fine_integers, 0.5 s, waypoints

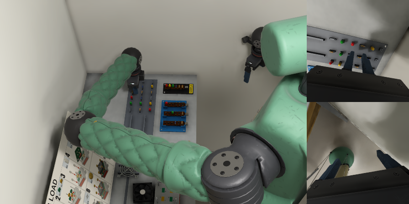R 425 -465 978, 1 1 -100, 1 -100 -1, 110. L 801 -95 905, 0 0 -100, 63 -78 0, 24. Base. Camera -105 630 2359, 44 -40 -80, -73 -68 -6
42458,-46485,97803,-31332,-163,-134,11000,80134,-9473,90470,-29605,-10431,48,2363,0,0,0

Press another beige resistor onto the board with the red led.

42444,-46488,97798,-31318,-163,-131,11000,82482,-8985,89555,-29622,-10444,-22,2363,0,2,2
